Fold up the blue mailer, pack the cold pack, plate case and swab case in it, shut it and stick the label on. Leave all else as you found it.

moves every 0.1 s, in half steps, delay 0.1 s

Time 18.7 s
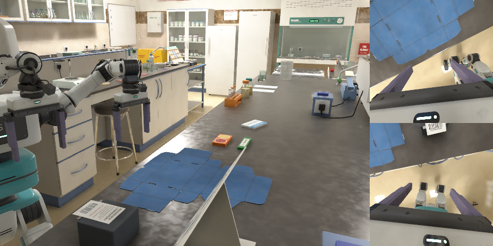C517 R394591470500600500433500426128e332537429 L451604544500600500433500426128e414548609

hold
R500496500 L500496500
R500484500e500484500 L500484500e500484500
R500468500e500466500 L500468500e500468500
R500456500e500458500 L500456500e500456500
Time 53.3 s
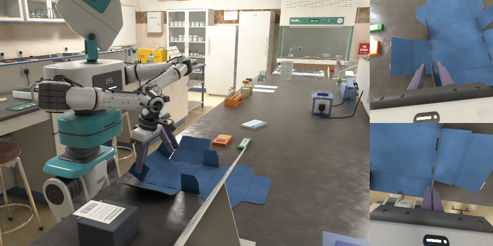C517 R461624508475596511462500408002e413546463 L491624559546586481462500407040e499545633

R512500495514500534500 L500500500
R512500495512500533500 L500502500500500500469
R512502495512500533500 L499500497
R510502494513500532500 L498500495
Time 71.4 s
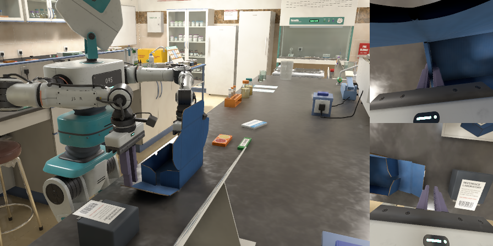C517 R461612462504600508459509409016e384543455 L502634554500600500459500409009e499555628

hold
hold
R503502499
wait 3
R506526501503500499500
R510552503505500498500
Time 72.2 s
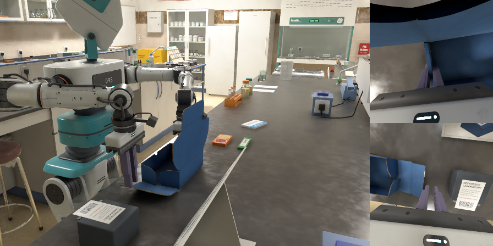C517 R462613462504600508459509409016e384543455 L502634554500600500459500409009e499555628

R508564502506500497500
R508554506506500497520
R512510524
R521464545501500498539
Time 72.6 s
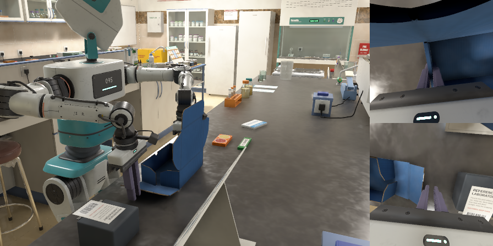C517 R463624464505599513460514410016e385547454 L502634554500600500459500409010e499555628

R526438557e525468509 L498508499
R531438566
R532446571
R533454574
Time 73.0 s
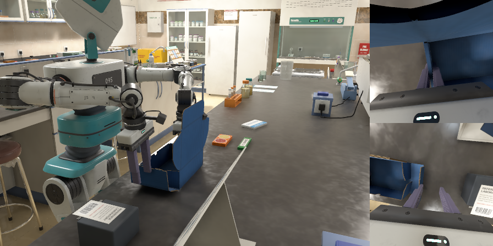C517 R468613475506599512460514410055e390542456 L502634554500600500459500409009e499555628

R532468571
R530482568
R528500562e543484518
R526514559e541488517
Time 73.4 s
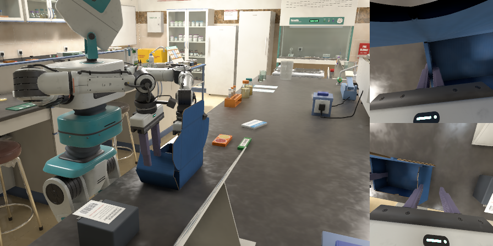C517 R476605492506599512460514410055e399537459 L502634554500600500459500409009e499555628

R523530551504498500500e533504511
R519544542508498497500e522514505
R513554527509500496500e512522499
R509558518508500497495
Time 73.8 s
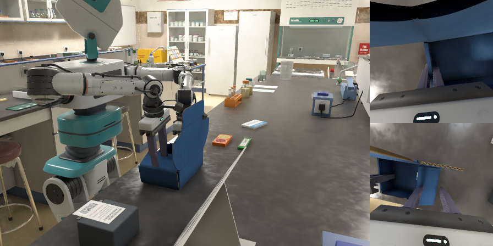C517 R480611502507599515460517410055e407537462 L502634554500600500459500409009e499555628

R506552510502500501500
R503542506494500503489
R501536503488500505500
R501536498486500506483
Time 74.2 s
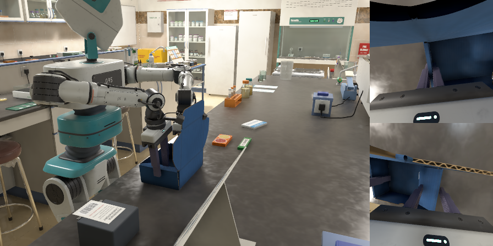C517 R481622504507598516460518410055e410541462 L502634554500600500459500409009e499555628

R498538495485500508500
R498536495485500508495
R499530493486500506500
R497524492488500505475
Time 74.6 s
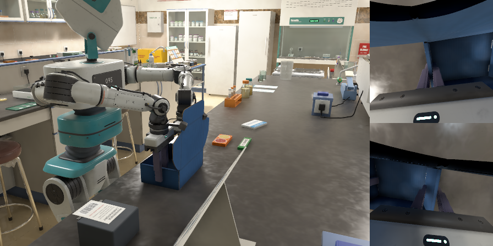C517 R481630504502600504459504409033e416542466 L502634554500600500459500409009e499555628

R492510485
R491504479497500501490
R491504482496500503490
R497506489496500503493
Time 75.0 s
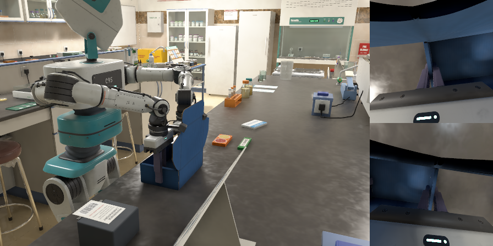C517 R480630501501600501459501409010e417542466 L501634554500600500459500409010e499555628

R498506495499500502495
R498506495500500500495
R501502498500500500484
R500500496
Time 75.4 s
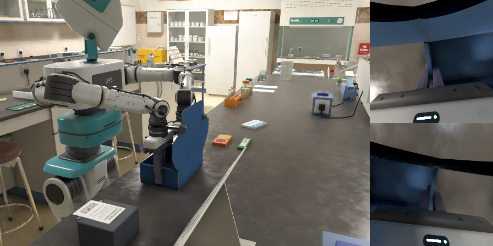C517 R480631501500600500460500409009e416542466 L501634553500600500459500409010e499555628

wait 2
R500500496500500500508
hold
R500506496
R500510496
R500516496e502500501
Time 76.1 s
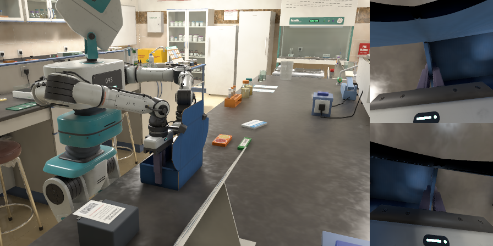C517 R480631501500600500460500409008e417542466 L501634553500600500459500409009e499555628

R500520496500500500508
R500524496499500502508
R499526497
hold
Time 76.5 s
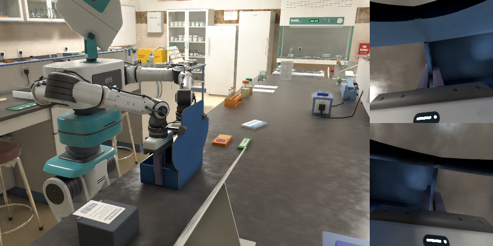C517 R480632501501600500459500409010e417542466 L501634553500600500459500409009e499555628

hold
hold
R501502498500500500500
hold
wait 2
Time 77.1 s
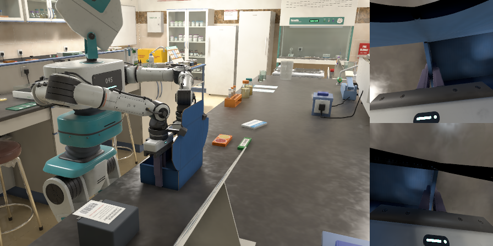C517 R480634501500600500459500409009e417542466 L501634553500600500459500409009e499555628

R500500500
hold
hold
hold
R503500499500500500521
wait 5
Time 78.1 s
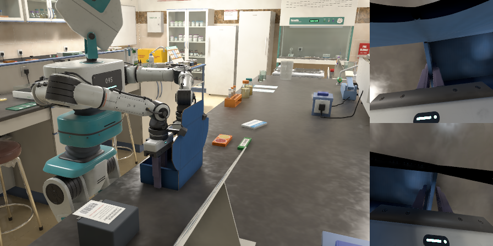C517 R480634501501600500459500409031e418542466 L501634553500600500459500409009e499555628

hold
R498476499
R496440498
R496412500
R497402501499500502520e483460502
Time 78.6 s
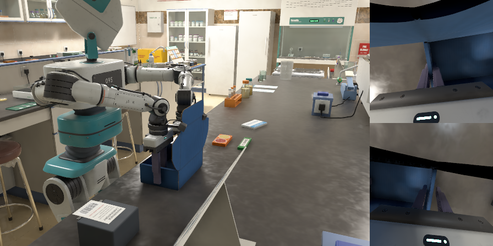C517 R480627501501600500459500409030e416540466 L501634553500600500459500409009e499555628

R491400504e483454507
R485402508e479456505
R484406509502490501500e479464505
R488412510502478501500e487470507
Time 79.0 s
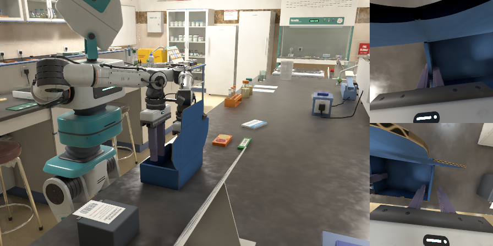C517 R478608501501600500459500409041e411531467 L501634553500600500459500409009e499555628

R496422507499462502500e497476510
R506432506499444502500e507480513
R512436504499434502500e512484515
R514436503500432500500e514486516
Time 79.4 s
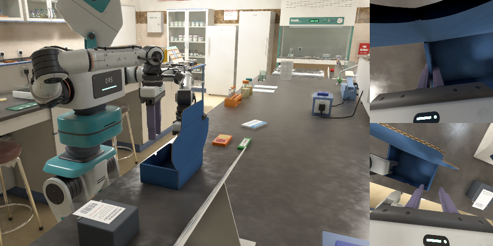C517 R476589503500600500481500402050e410525468 L501634553500600500459500409009e499555628

R516436504500432500500e516486517
R516436504500430500500e519484519
R518440505500430500500e521486520
R521446502498432499500e524488524
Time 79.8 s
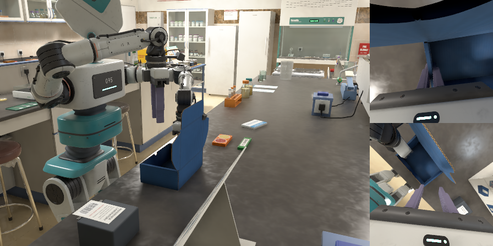C517 R479573504500600501538500408050e413522472 L501634553500600500459500409009e499555628

R538454500498434499500e537490533
R561462500500438500500e553492546
R581476500499444502500e567498562
R594490498498450499500e577504577
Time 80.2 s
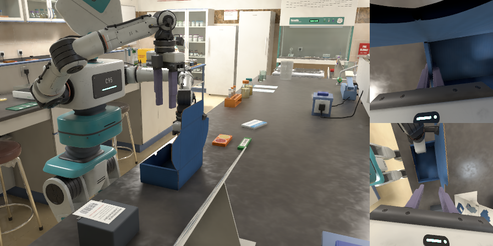C517 R488562504500600501578501437050e421520480 L501634553500600500459500409009e499555628

R576500497498466499500e557510564
R536504496498486499500e525504529
Re501500503
R501502498499500497500
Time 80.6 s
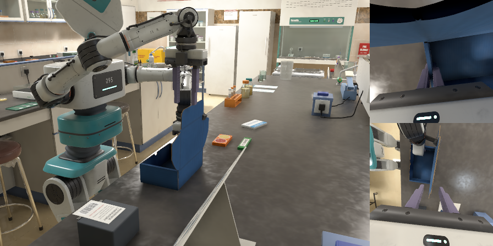C517 R502561504499600501591501459050e434521492 L501634554500600500459500409009e499555628

hold
hold
R502506501 L501506503502500501490
R503532504
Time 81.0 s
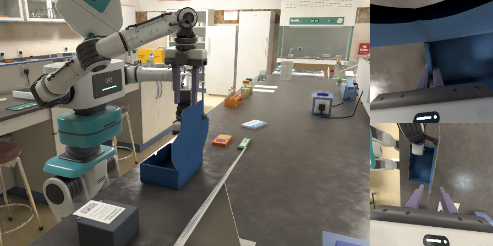C517 R502561504500600501591500460050e433521492 L501634554500600500459500409009e499555628

R503558506499502502500
R504560505
R503548504
R500526500502500501500
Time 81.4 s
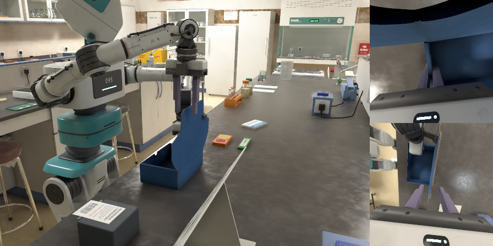C517 R503571505499600500591501459050e433525488 L501634554500600500459500409009e499555628

hold
hold
R502500501500500500460
R502502501500500500460
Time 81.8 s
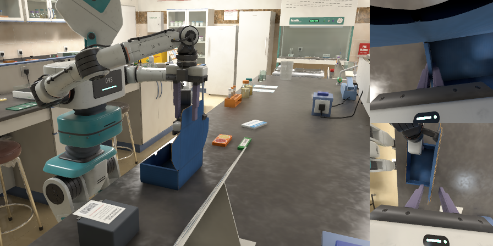C517 R503574505499600501591501459050e433527487 L501634554500600500459500409009e499555628

R500502500500500500460
hold
hold
R503500499500500500469
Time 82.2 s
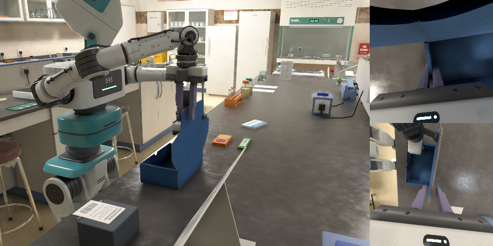C517 R502574505499600501591501459031e433527487 L501634554500600500459500409009e499555628

hold
hold
R500500500
hold
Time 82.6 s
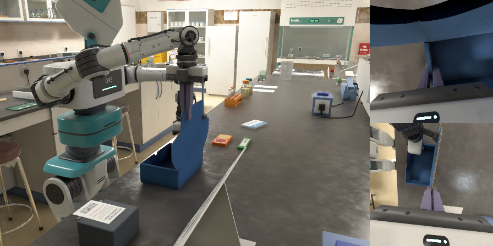C517 R503574505499600501591501459004e433527487 L501634554500600500459500409009e499555628

R503500499499500497500
R514502494494500486500
R526504489487500473500e471490473
R531508485486500467500e465490468
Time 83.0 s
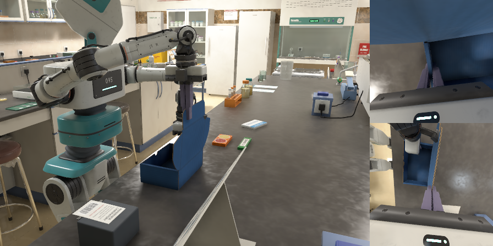C517 R504574504506600497591493459002e432526485 L501634554500600500459500409009e499555628

R532512483484500467500
R533516484484500467500
R531520485484502467500
R531526485484502467500
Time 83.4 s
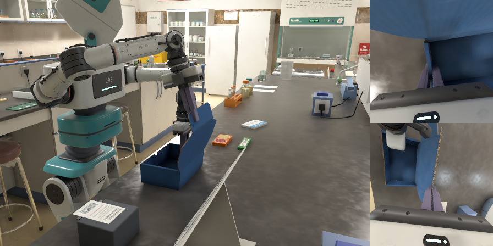C517 R511576502530594487586467461002e425525479 L502634554500600500460500409009e499555628

R529530484484500467500
R528534485485500469500
R525536486486502470500e486512484
R524540485486502470500
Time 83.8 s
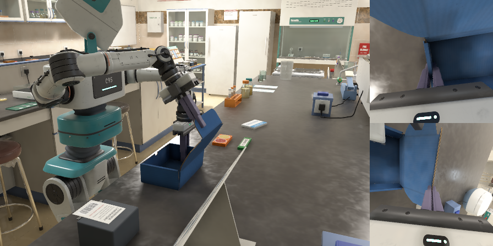C517 R517581499554581476574441467002e419528473 L502634554500600500460500409009e499555628

R523542487485502472500
R521546486485502472500
R520550488485502472500
R517552489485502472500
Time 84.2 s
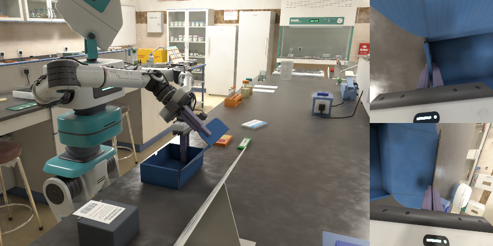C517 R522588497572562468556421474002e418533470 L502634554500600500459500409009e499555628

R514548491487500473500
R507534495492500485500
R498512499498500499514 L500506500500500500510
R475476509507500517500
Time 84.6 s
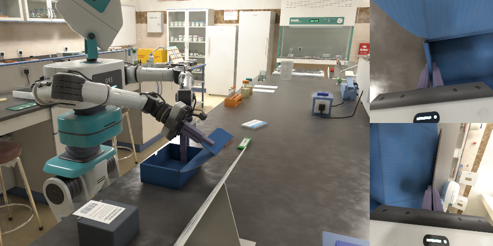C517 R525595495581546464542411481002e420542468 L502634554500600500459500409009e499555628

R454446519514500533500e471434503
R442432524516500538500
R445434523515500535525 L500506500500498500520
R467454514509500521500
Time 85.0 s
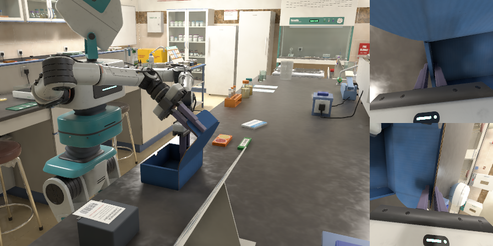C517 R516585499571563468557422474016e415531469 L502635554500600500459500409019e499556628

R485480508504500509500 L500494500500500500500
R479474509505502512500 L501456498
R462450516509500518500 L504414497
R450438521509500521500 L503396499
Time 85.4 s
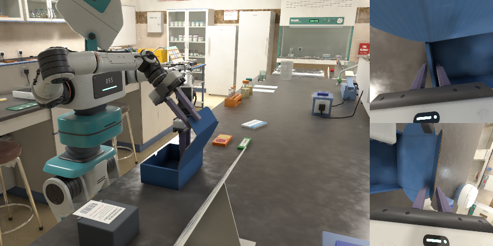C517 R510577502562573472566432470030e413526470 L502631554500600500459500409030e499554628

R450442521510502519500e488464514 L499400502e495448502
R455466521510514515500e493468517 L490430511e496458512
R455490521511526508500 L482462525
R455500521512532507500 L485482537
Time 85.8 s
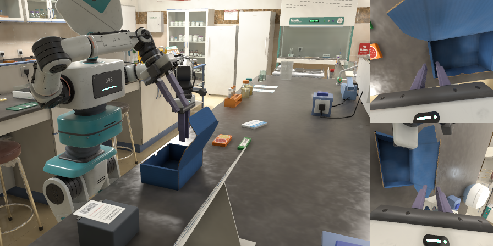C517 R500566506551582476573443462030e410519472 L501611554500600500459500409030e498544630

R456502520514532507500 L492486541
R458504516514532507500 L497488544
R459506514513532505500 L499490545502498501500
R459510510513532505500 L499490545
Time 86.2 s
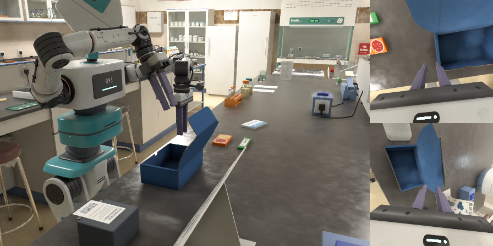C517 R489566511540588473562453437030e410516475 L499607564500600500460500409030e499542638

R459514505514532507500e495492502 L501490546
R461518502514532507500 L501490546
R464520499514534507500 L501490546
R465524493515534506500 L501490546
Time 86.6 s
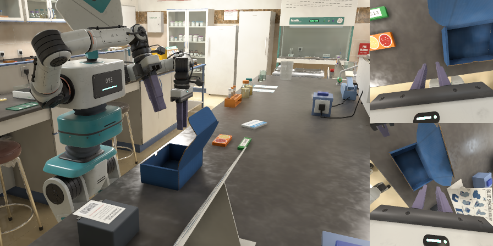C517 R480569512530592474546462420030e409514475 L499605574500600500460500408030e499541648

R468528488513532505500 L501490546500498500500
R467532485512532507500 L499490545
R467532485514532507500 L499488545e489492542
R468534483515532506500 L501488546
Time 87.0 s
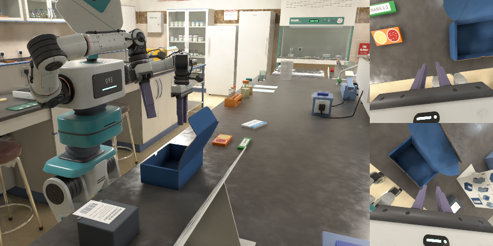C517 R473576510520595478525473407030e407517472 L499602585500600500461500408030e497542658

R469534481513532505500 L501490546
R469534481512530507500e478514482 L499490545
R468534483514530507500 L499490545502498501500
R468534483513532505500 L501490546
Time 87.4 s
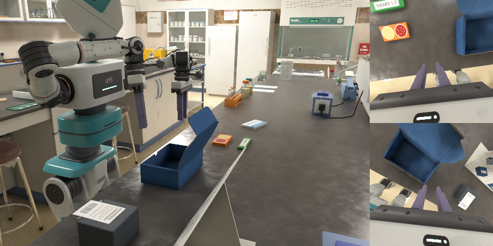C517 R466583506511598484503484401030e403521467 L499600595500600500461500408030e494541668

R469534481513532505500 L501490546
R469534481514532507500 L501488546
R468532483514532507500 L501488546
R468534483513532505500 L501490546
